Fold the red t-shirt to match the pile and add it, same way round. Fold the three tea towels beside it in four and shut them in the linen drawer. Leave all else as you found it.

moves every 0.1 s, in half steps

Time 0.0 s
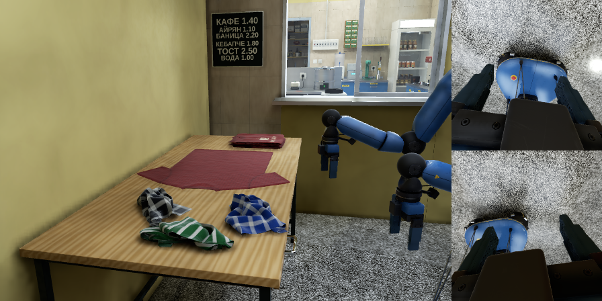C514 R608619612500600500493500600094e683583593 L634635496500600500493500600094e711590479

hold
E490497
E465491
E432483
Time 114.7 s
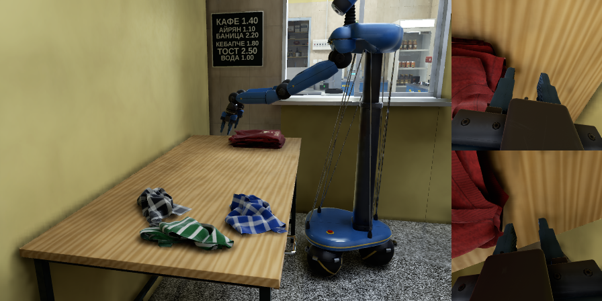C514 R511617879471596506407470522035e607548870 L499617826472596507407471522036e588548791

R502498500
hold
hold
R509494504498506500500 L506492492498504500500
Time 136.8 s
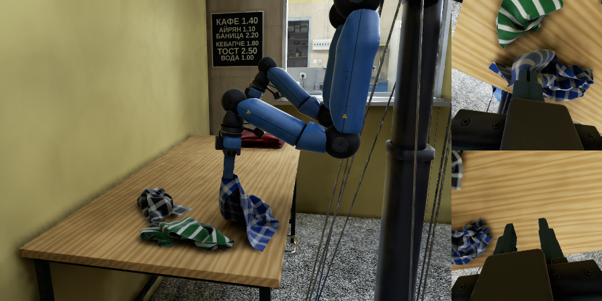C514 R524562631463593508524500597035e602554594 L503588514490600502489497599003e580554486

L500498502500498500500 B498504496
L500498502 B497506495
L499500504500498500500 B497507494
L497500505500496500500 B496507493
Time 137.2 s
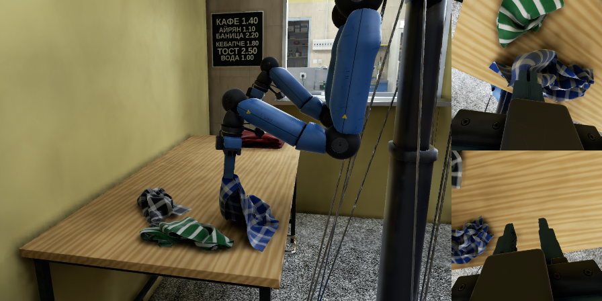C514 R526562630463593509525500597035e603554592 L503588514490600502488497599003e580554484

L497498505 B496508492
L497498505500498500500 B496509491
L497500505500496500500 B495510490
L498500507500496500500 B495511489
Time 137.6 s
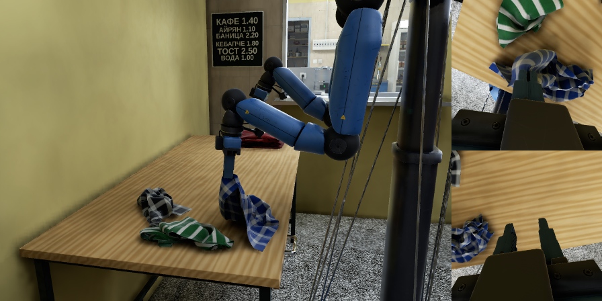C514 R530562628464593510528500596035e606554588 L503588514490600502488497599003e578554482

L498500507500496500500 B494512489
L497500505500496500500 B494512488
L498498507500494500500 B494512488
L499498509501494502500 B494513487
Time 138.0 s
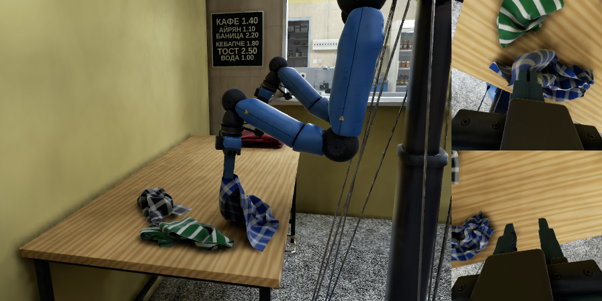C514 R535562625464593512531500595035e609554582 L503588514490599502488497599003e577554478

L497500509501496502500 B493514486
L496500508500496500500 B493514486
L496498508500494500500 B493514486
L497498510500494500500 B493515486
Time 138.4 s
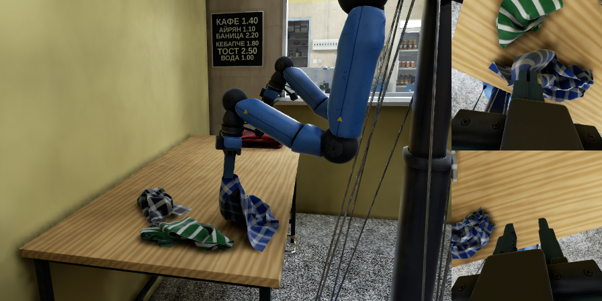C514 R540562622464593513536500593035e613554576 L503588514490599502488497599003e575554474

L497500510500494500500 B493515485
L497500508500494500500 B493515485
L495500509500494500500 B493515485
L496498510500494500500 B492515486
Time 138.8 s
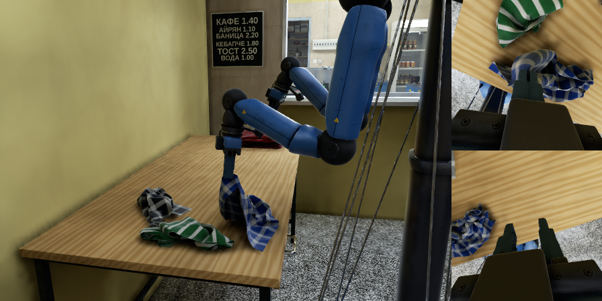C514 R546562618465593515540500592035e616554569 L503588514490599502488497599003e572554470

R500500500 L496498511500496500500 B492515486
L497500508500496500500 B493515486
L497500508502494499500 B494515486
L497500508502494499500 B494514486
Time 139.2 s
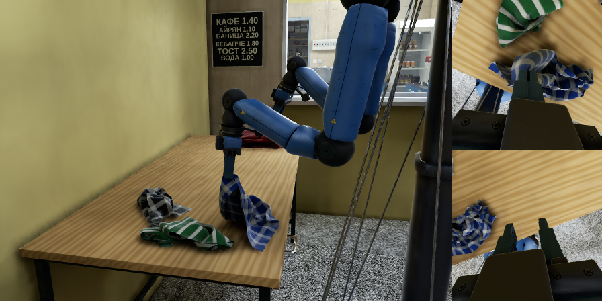C514 R551562613466593516544500590035e619554561 L503588514490599503488496599003e569554466

L495500509500496500500 B493513487
L496498509500496500500 B493512487
L497498508500494500500 B494512488
L499498507 B495512488
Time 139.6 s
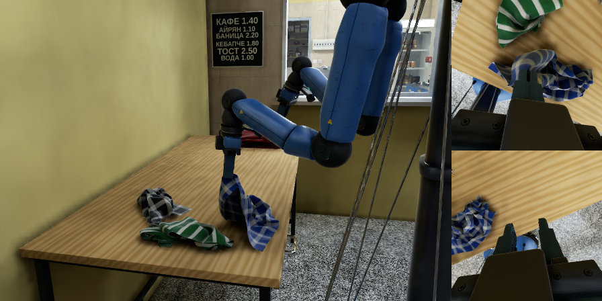C514 R556562610466593518547500588035e622554555 L503588514490599502489497599003e567553463

L499500507500496500500 B495511489
L497500506500496500500 B495510490
L496500505500496500500 B495510491
L498500505 B496509492
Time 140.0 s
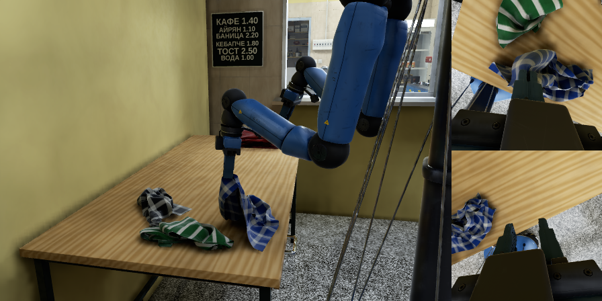C514 R559562607467593519550500587035e624554550 L503588514490599502489497599003e565553460

L500498504500498500500 B496507493
L499498505500498500500 B497506494
L499500505500498500500 B497506494
L499500503500498500500 B498505495
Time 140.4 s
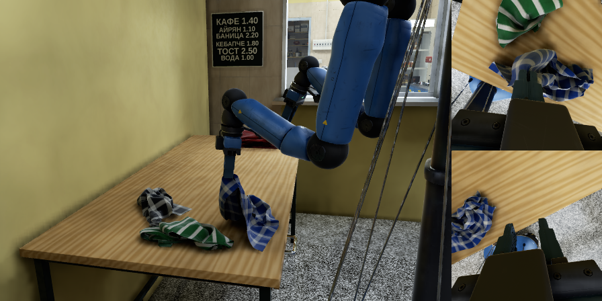C514 R561562605467593519552500586035e625554546 L503588514490599502489497599003e563553459

L498500501 B498503497
B499502498
hold
L501498502
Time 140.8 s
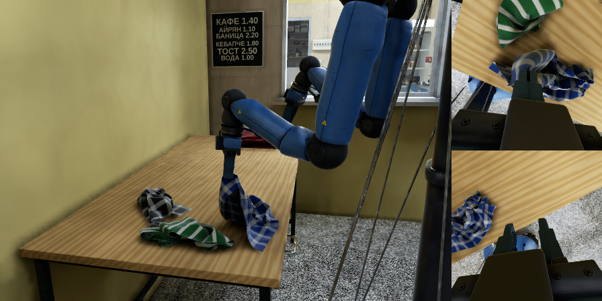C514 R562562604467593519552500585035e625554545 L503588514490599502489496599003e563553458

hold
hold
hold
hold
R500510488499500498496
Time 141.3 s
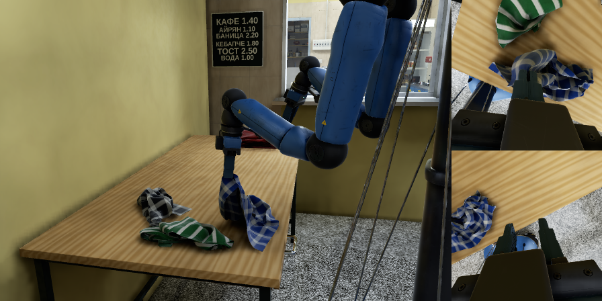C514 R562562605467593519552500585035e625554545 L503588514490599502489497599003e563553458

R500526474498498497500 L497500499
R500548451496496493500 L494500501503502501500
R499564433493496493500 L492500502504504500500
R496570425492496491500 L492500502503504501500
